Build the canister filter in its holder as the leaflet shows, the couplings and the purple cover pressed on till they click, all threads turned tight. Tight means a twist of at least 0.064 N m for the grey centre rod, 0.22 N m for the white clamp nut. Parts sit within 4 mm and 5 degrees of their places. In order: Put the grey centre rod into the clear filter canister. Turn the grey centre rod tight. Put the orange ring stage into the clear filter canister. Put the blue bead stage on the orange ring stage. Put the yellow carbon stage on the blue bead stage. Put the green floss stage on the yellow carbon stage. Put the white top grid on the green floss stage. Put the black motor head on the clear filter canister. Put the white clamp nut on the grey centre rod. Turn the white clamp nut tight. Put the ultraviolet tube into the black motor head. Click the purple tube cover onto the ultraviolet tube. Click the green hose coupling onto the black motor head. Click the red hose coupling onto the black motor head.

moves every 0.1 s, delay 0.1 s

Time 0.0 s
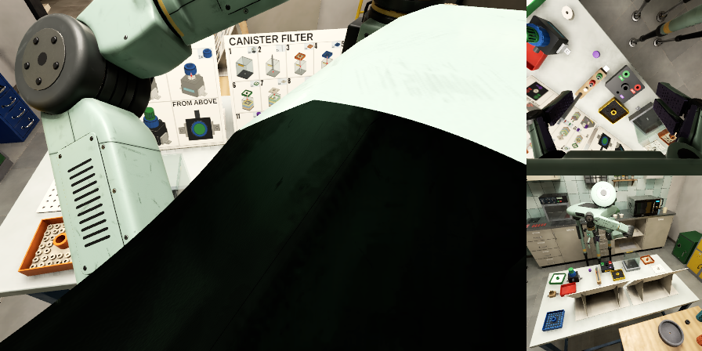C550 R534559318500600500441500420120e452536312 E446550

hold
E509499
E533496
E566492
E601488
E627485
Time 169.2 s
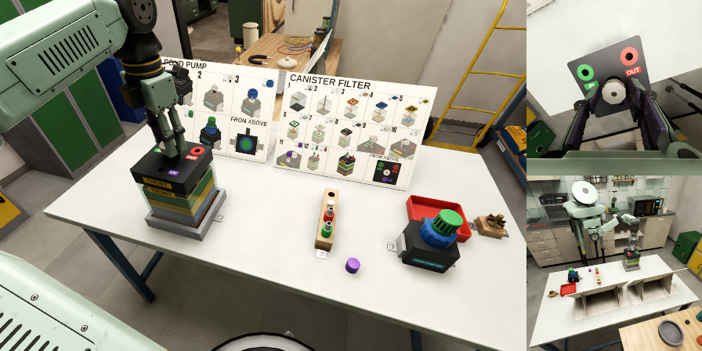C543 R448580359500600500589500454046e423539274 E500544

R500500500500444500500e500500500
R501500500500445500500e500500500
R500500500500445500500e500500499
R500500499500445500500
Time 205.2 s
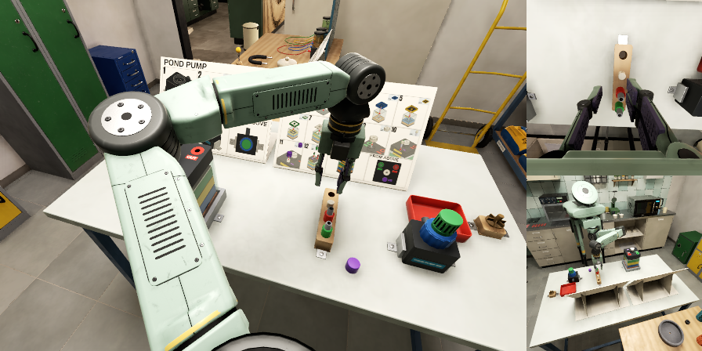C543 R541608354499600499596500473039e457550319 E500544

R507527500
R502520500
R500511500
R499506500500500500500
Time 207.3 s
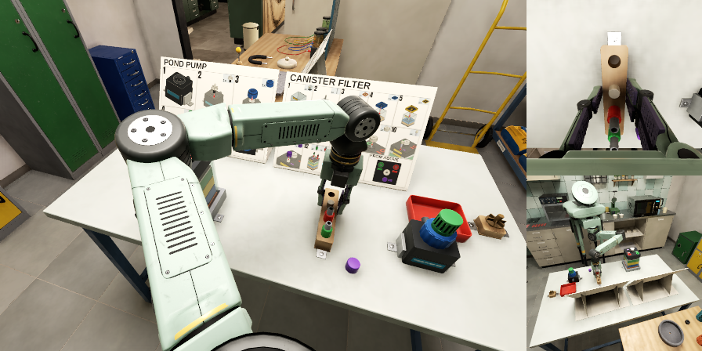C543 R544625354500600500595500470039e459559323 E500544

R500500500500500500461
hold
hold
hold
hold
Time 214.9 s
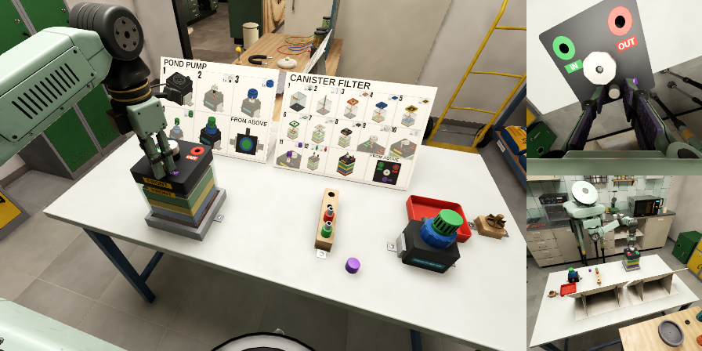C543 R444586348500600500577500436030e416549265 E500544

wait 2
R500491500
R500481500
R502469497500498500500
R507467492500495500512
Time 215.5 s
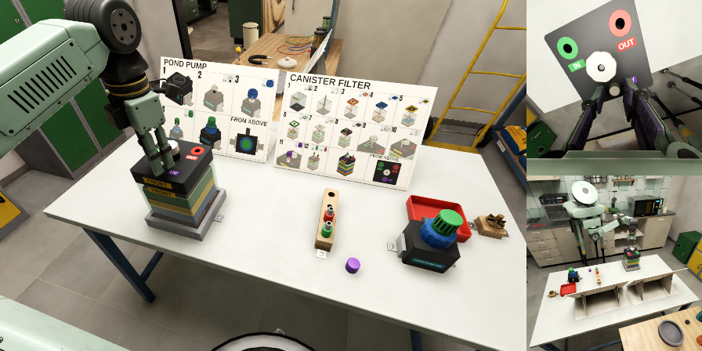C543 R444582348500600500577500436030e417547266 E500544

R518480482500492500500
R530499472500489500518
R544512471500490500500e497502488
R553517475499491499500e498505500
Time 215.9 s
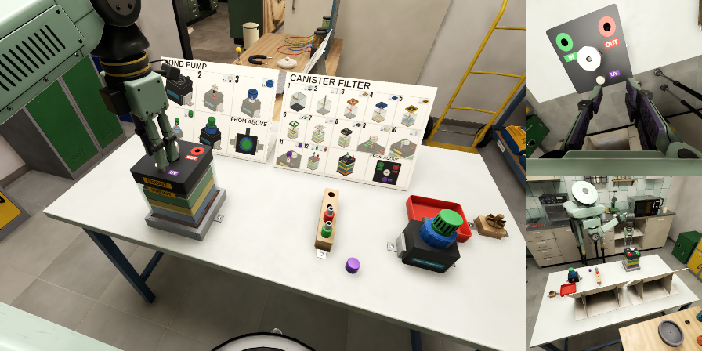C543 R451575341500600501583501444042e418542261 E500544

R559520480499487499500e501501509
R561520483499481499500e505494513
R562519484500479499500e506498522
R562519485500480499500e509498529
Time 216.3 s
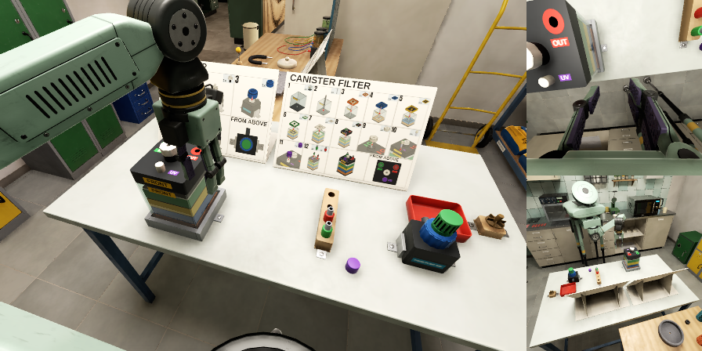C543 R474582332500600500592500461048e419541263 E500544

R563520486500481499500e511503539
R561519487500483499500e514508546
R563520487500483499500e519509552
R563520488500483499500e526508554
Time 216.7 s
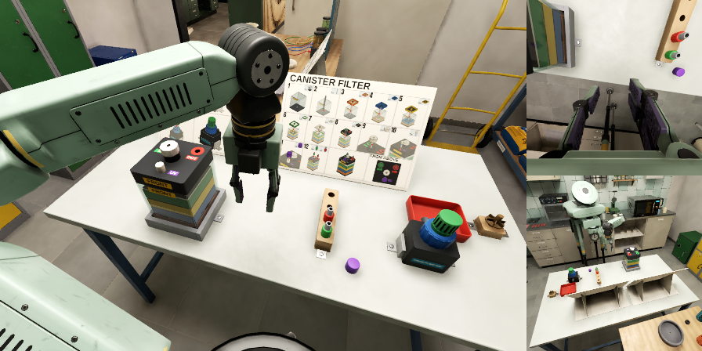C543 R502591325499600501600501490048e426543284 E500544

R560521488500482499500e531511555
R561524488500481499500e537516558
R559526488500479499500e541514554
R557529489500479499500e545512548
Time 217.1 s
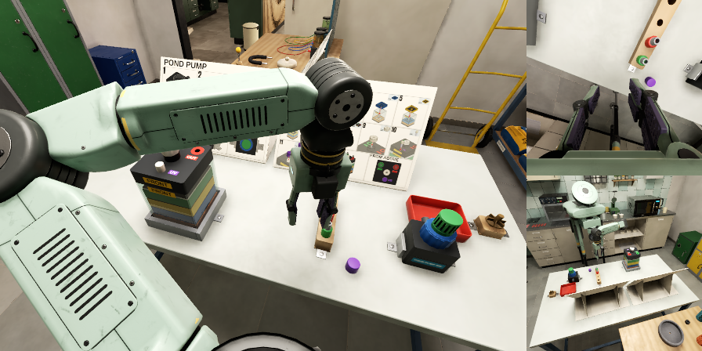C543 R524598321499600500599501513048e437545301 E500544

R554535489500482499500e545509541
R547541491500486499500
R533542494500489499500
R519539497500490499500
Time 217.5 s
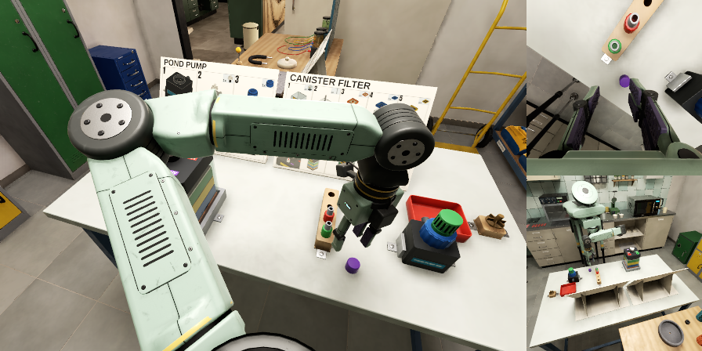C543 R547615316499600500592501539048e459549320 E500544

R507530499
R502522500
R500513500501500499500
R500506500
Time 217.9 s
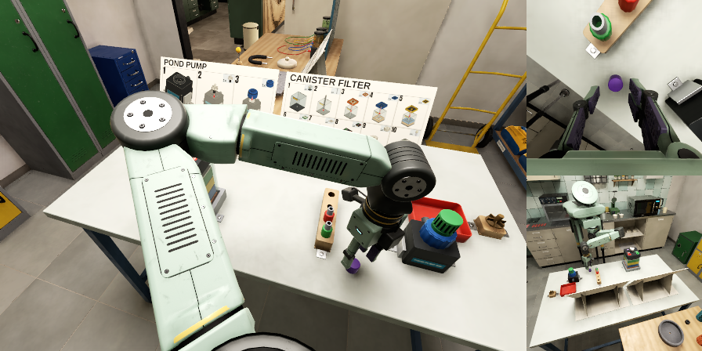C543 R551625315499600499589501545048e462552322 E500544

R499502500
R499501501
hold
hold
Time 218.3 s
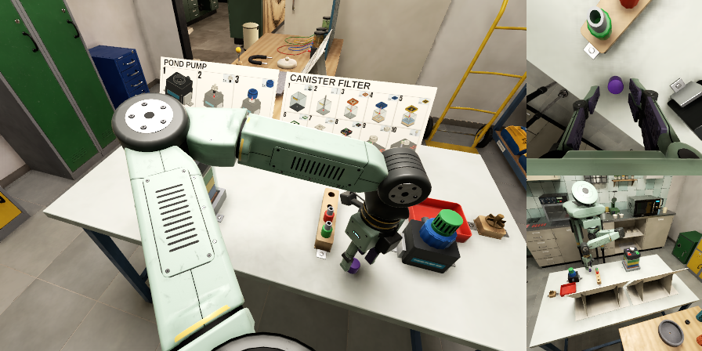C543 R550627315500600500589500545048e461552322 E500544

hold
R501502500
R501505500
R501506501
R501506500
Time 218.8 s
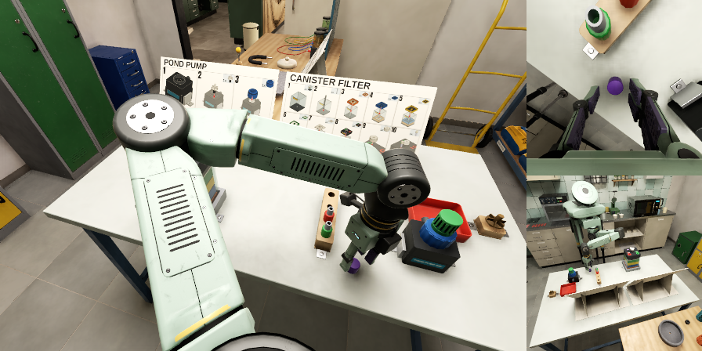C543 R551628315500600500589500545048e462553323 E500544

R501506500
R500506500
R500506500
R500506500
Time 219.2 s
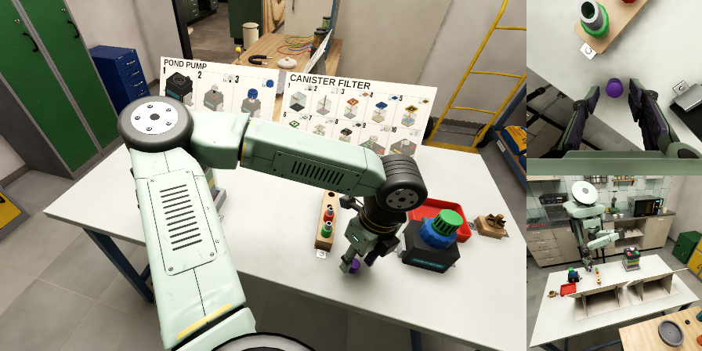C543 R551631316500600500589500545048e462554323 E500544

R500506500
R500506500
R500506500
R500504500
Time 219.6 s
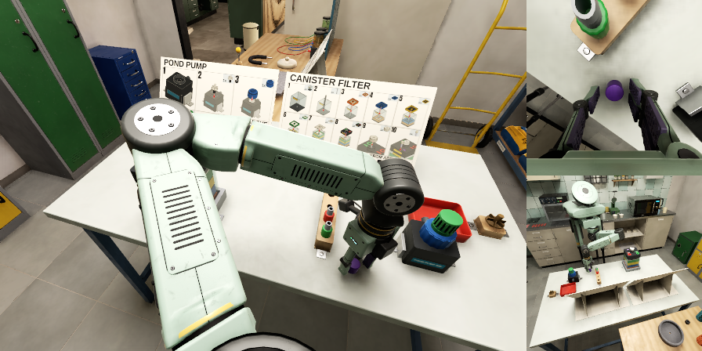C543 R551633316500600500589500545048e463555324 E500544

hold
hold
R500500500500500500460
R500500500500500500460
R500500500500500500460
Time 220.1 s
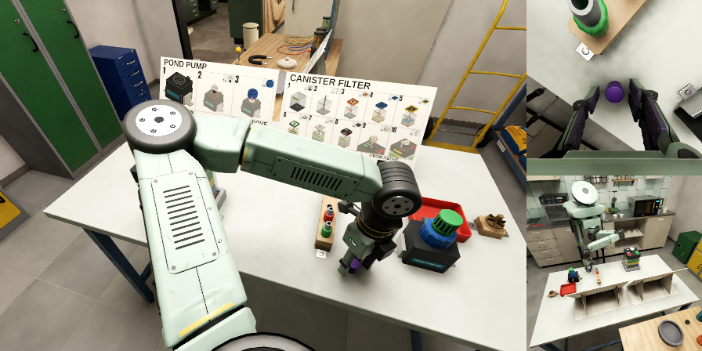C543 R551634316500600500589500545045e463555324 E500544

R500500500500500500460
R500500500500500500465
hold
hold
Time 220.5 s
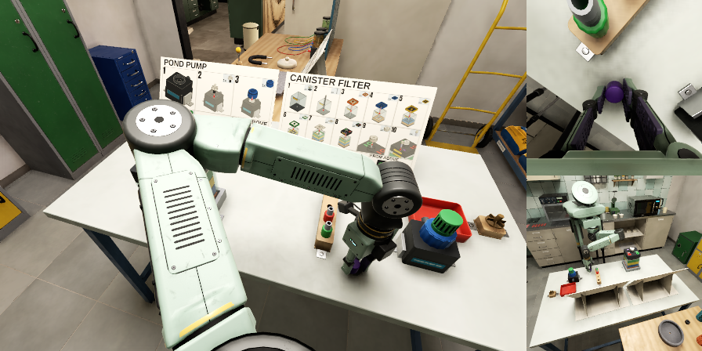C543 R551634316500600500589500545027e463555324 E500544

hold
hold
hold
R500491500
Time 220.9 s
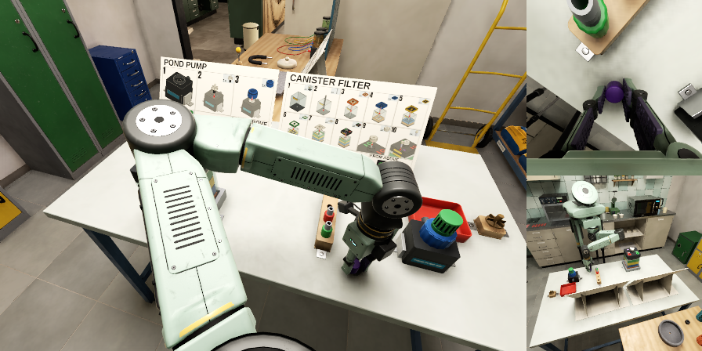C543 R551634316500600500589500545027e463555324 E500544

R500480500
R499466501500503500500e494490494
R495457502500506500500
R486449507499510500500
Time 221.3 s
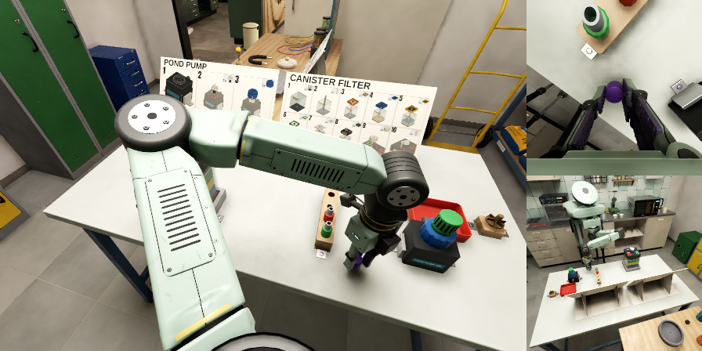C543 R551627316500600501590500544027e461553323 E500544

R476446511499512501500
R466449516499514501500
R458456520500515501500e465503477
R452464524500515500500
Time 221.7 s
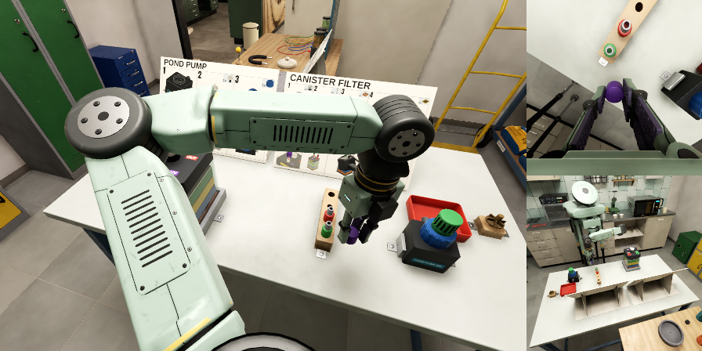C543 R542605320500600500596500529027e452548315 E500544

R447469525500515501500
R445474525500514501500e469505472
R445476525500513501500e471496467
R442478524500513501500e474493465
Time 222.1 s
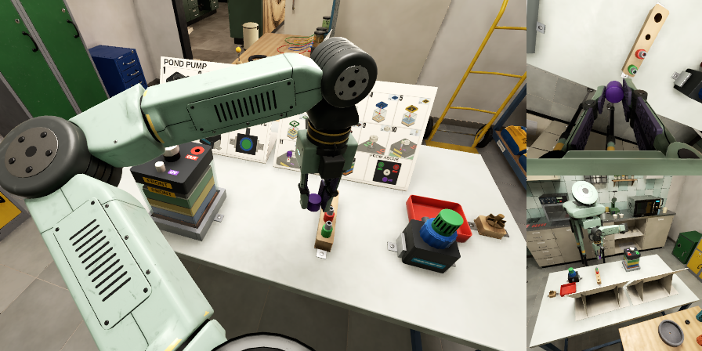C543 R522592330501600500600499509027e437551304 E500544

R442479521500513501500e478491465
R441480520500513501500e480491465
R441480518500512501500e484489466
R438481516500512501500e486491467
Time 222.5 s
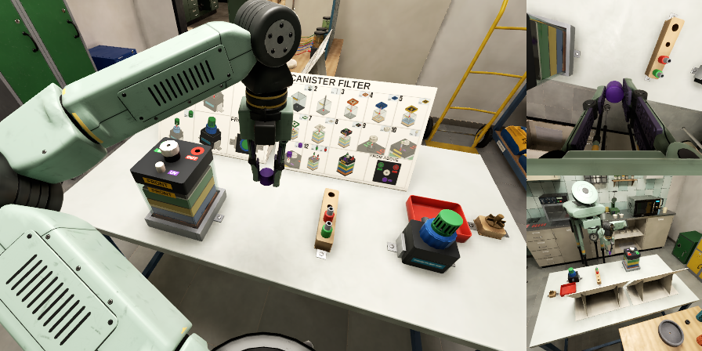C543 R495582340501600500599499488027e425548287 E500544

R438483513500512501500e488490467
R436484511501513501500e489496471
R437485509501513501500e492493472
R438489507500515501500e494496478
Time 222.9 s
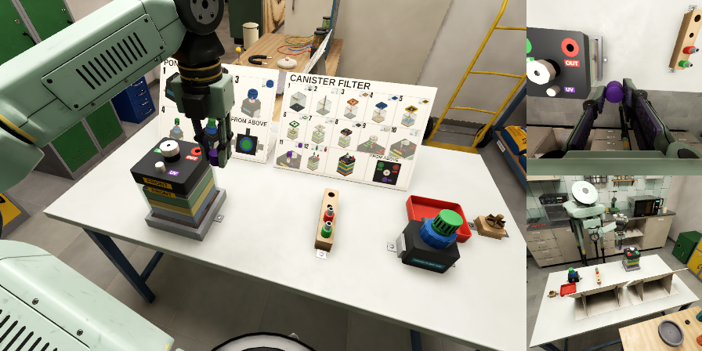C543 R473576345501600500596499473027e421546277 E500544

R440492507500516501500e496494481
R451500506500512501500e497496484
R463508504500507501500e497499488
R480515502
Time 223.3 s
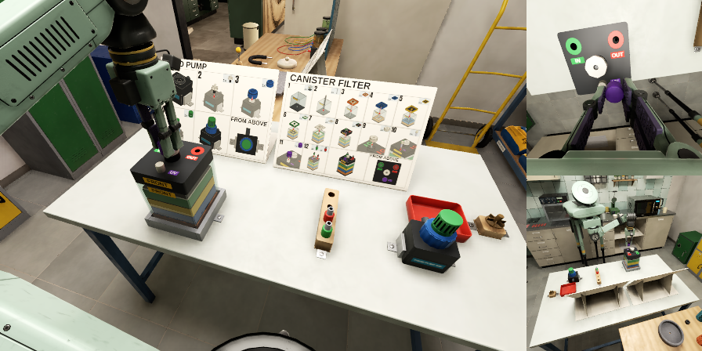C543 R449572348501600500589499454027e419544269 E500544

R493517502
R500513501500501500500
R500507500
hold
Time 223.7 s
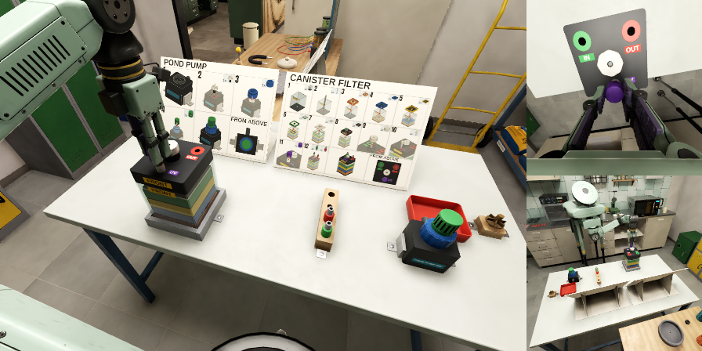C543 R444578348500600500588500452027e418546267 E500544

R500501500
hold
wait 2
R501502499
R501504498
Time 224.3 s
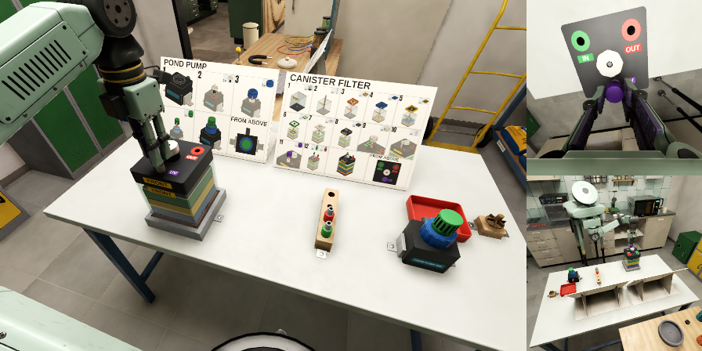C543 R444579348500600500587500452027e418547267 E500544

R500506499
R500506500
R500506500
R500506500
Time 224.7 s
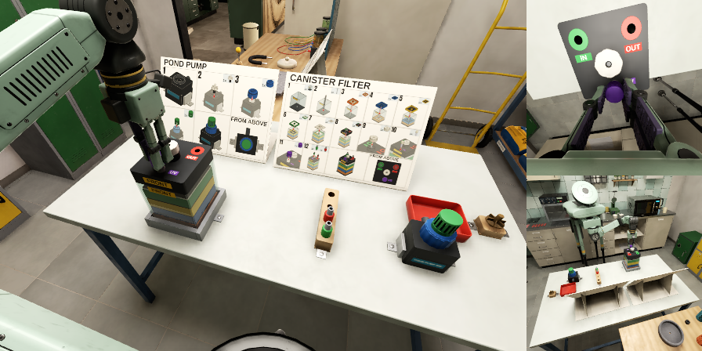C543 R444581348500600500588499452027e417548267 E500544

R500505500
R500506500
R500506500
R500506500
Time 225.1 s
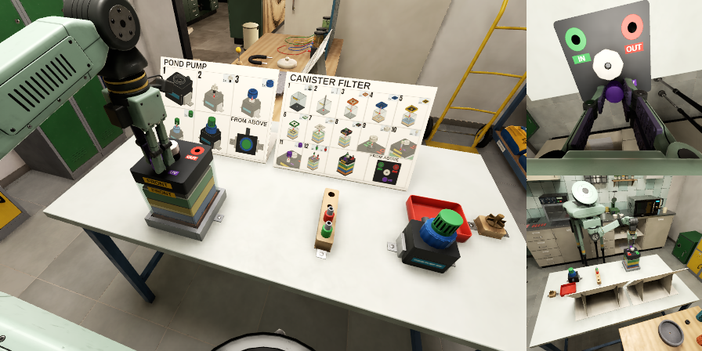C543 R444583348500600500587500452027e417549266 E500544

R500506500
R500506499
R500507500
R500509500
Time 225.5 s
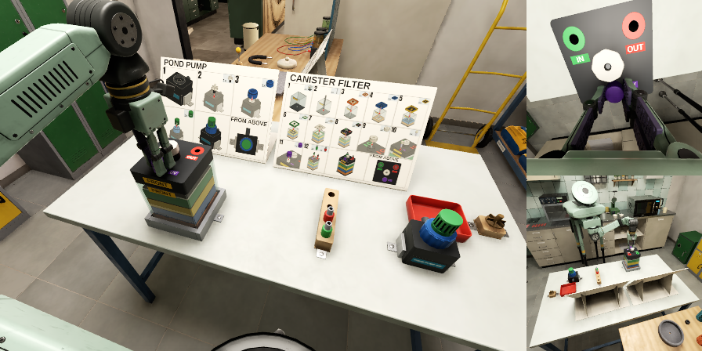C543 R444585348500600500587500452027e416550266 E500544

R500512500
R500513499
R500516499499500500500
R500501501499500500500
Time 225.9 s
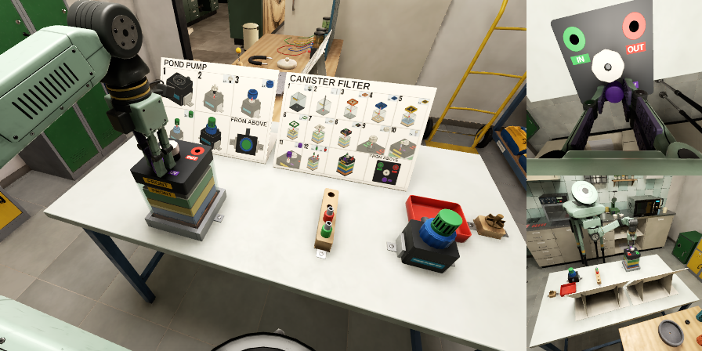C543 R444585349500600501588501452027e416551266 E500544

R500499500
hold
R500497499
hold
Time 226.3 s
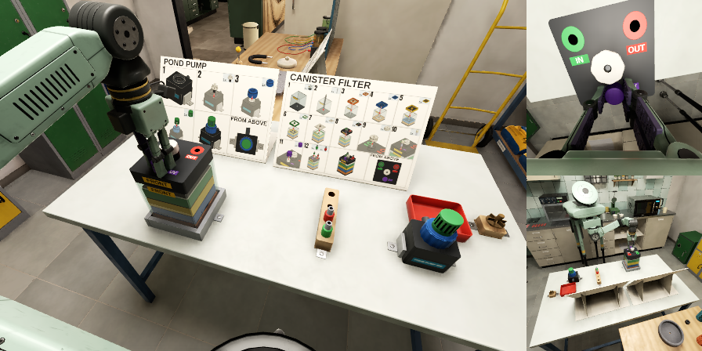C543 R444586348500600501587501452027e416550266 E500544

hold
R500496499
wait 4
R500499499500500500500
hold
hold
hold
R500500500
hold
hold
hold
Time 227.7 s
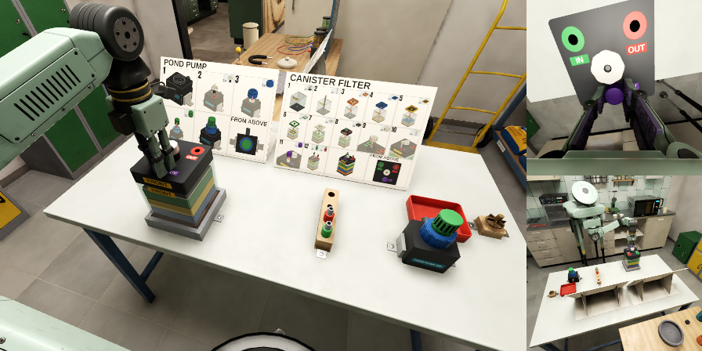C543 R444586348500600501587501452027e416550266 E500544

R500500500500500500513
hold
hold
hold
hold
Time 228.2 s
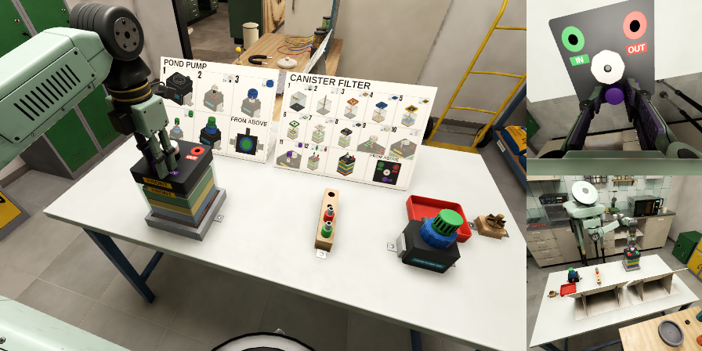C543 R444586348500600501587501452039e416550266 E500544

hold
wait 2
R500489499
R501476499499500499500
R502464499499499499500
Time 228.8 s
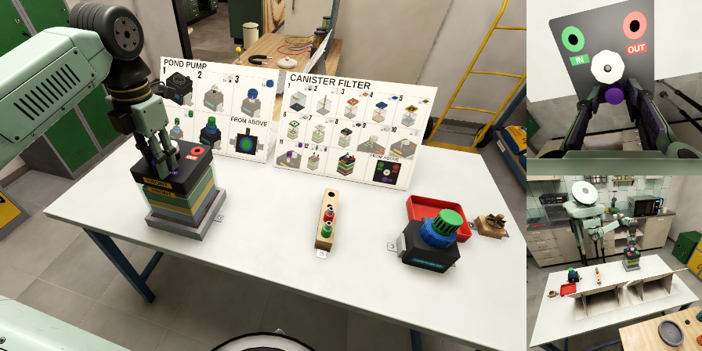C543 R444585348500600500587501452040e416550266 E500544

R507460499
R526467496500498500500
R547479492500497500500
R559496490500496500500
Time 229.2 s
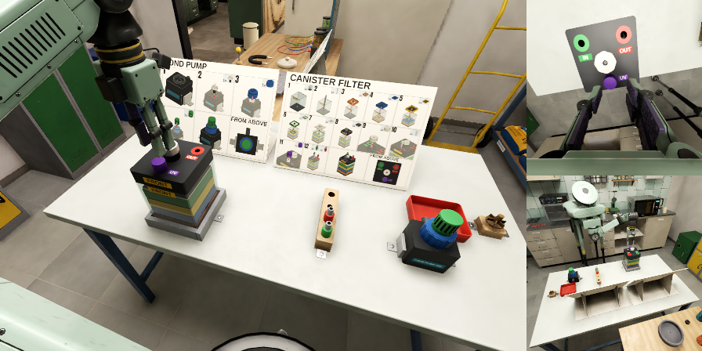C543 R449570347501600500588499453040e420542268 E500544

R562507490500496500500
R563515490499497500500
R563519490499497499503
R561520491500497499500e508506528
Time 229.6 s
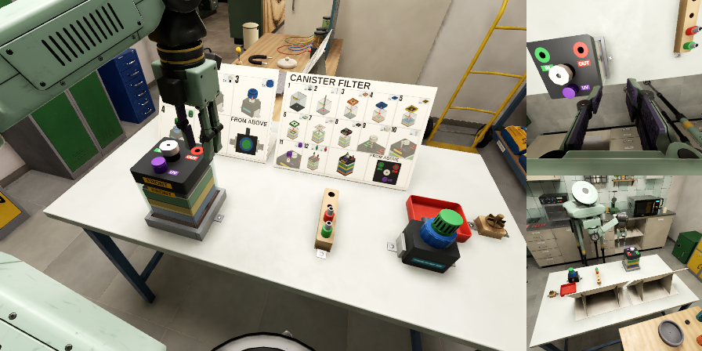C543 R473571343500600500591500457040e424537272 E500544

R560522490500497499500e509508531
R560524491500497499500e512513538
R561525490500497499500e517510539
R559526491500497499500e520511540
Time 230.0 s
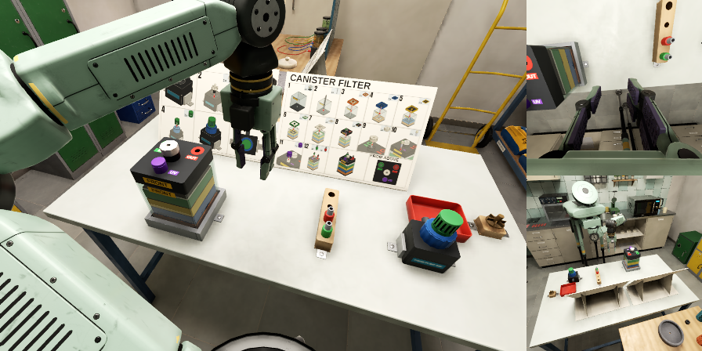C543 R498580339500600500592500462043e429538285 E500544

R558528491500497499500e524513542
R556531491500497499500e527512541
R553534491500496499500e529520543
R546539492e527522538
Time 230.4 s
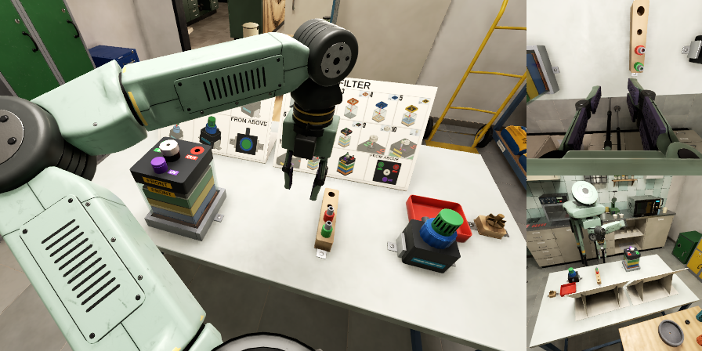C543 R522591335500600499594500465043e439543302 E500544

R537542494500497499500e523520529
R522540497
R509534499
R502527500
